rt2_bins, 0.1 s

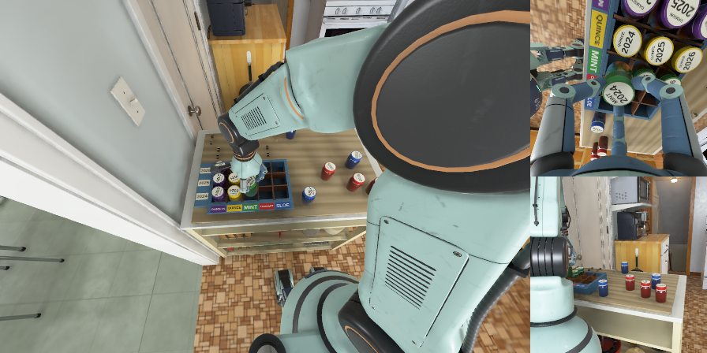R 352 238 160, 1 -1 -100, 96 -27 1, 41, tips 0 -28 146, 25 14 146, -24 15 146. Base. Head -4 58. Camera 41 206 683, 53 -4 -85, -7 -100 0

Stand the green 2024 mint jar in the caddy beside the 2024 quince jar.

0 128 128 127 128 128 128 208 128 128 128 128 128 128 128 128 128 128 128 128 128 128
